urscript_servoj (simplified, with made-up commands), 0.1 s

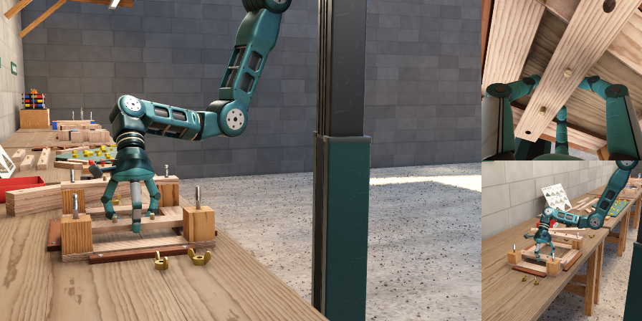R joints -33 16 86 38 -89 109, 389 279 37, 0 0 -100, 31 -95 0, 64, tips 0 -46 153, 32 19 152, -33 19 152. Torso joints 783. Base. Camera 173 1365 306, -2 -99 -13, -100 2 0
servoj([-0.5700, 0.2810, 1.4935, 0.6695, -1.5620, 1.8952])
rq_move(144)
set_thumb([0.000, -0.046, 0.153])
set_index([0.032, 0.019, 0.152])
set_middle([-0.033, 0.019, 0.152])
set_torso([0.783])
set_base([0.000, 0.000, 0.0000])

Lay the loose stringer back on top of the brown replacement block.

servoj([-0.5721, 0.2916, 1.6072, 0.6716, -1.6584, 1.9724])
rq_move(169)
set_thumb([0.000, -0.030, 0.149])
set_index([0.025, 0.011, 0.150])
set_middle([-0.026, 0.011, 0.150])
set_base([0.000, 0.000, 0.0001])
